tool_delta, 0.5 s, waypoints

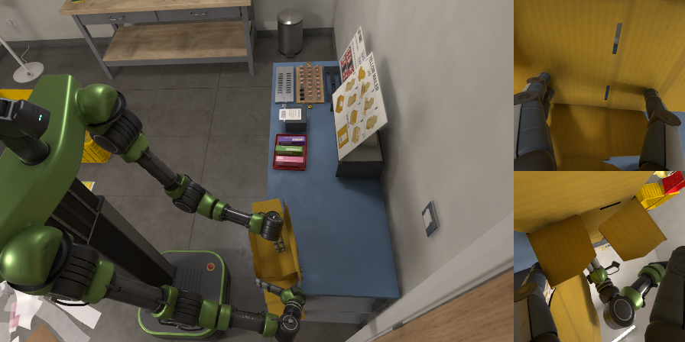R -22 1285 359, -36 37 85, -92 -28 -27, 126, tips 0 -85 140, 12 101 131, -12 103 128. L -27 1338 548, 12 99 1, -15 1 99, 126, tips 0 76 145, 12 -76 146, -12 -74 146. Base. Camera 2155, -7 83 55, 100 9 0

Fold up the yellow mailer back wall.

R527495507515520468500t500502502i500504496m500499501 L502500507498500500493t500496502i500511504m500499500 B500500500
